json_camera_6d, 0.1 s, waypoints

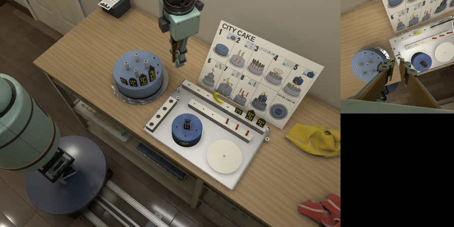R 28 -196 977, 1 47 88, 43 79 -43, 17. Base. Camera 1044, -3 -47 -88
{"arm": {"position": [0.028, -0.196, 0.977], "rotation": [0.901, -0.389, 0.193, 0.434, 0.792, -0.428], "gripper": 0.017}, "base": [0.000, 0.000, 0.000]}

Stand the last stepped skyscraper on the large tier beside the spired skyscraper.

{"arm": {"position": [0.134, -0.145, 0.976], "rotation": [0.998, -0.069, 0.009, 0.065, 0.878, -0.474], "gripper": 0.021}, "base": [0.000, 0.000, 0.000]}
